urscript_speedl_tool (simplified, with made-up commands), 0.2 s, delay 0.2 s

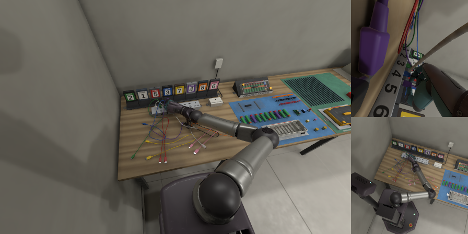R -38 701 662, -24 28 93, -97 -13 -21, 3, tips 15 34 106, 18 58 109, 7 46 62, -10 43 55, -22 42 51. Base. Camera 763, 0 79 61, 100 0 0

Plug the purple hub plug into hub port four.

speedl(in_tool([0.002, 0.000, -0.002, 0.03, 0.27, 0.02]), a=5)
rq_move(255)
set_thumb([0.004, 0.025, -0.011])
set_index([0.010, -0.018, -0.015])
set_middle([0.000, 0.000, 0.000])
set_ring([0.000, 0.000, 0.007])
set_little([0.000, 0.000, 0.000])
set_base([0.000, 0.000, 0.00])
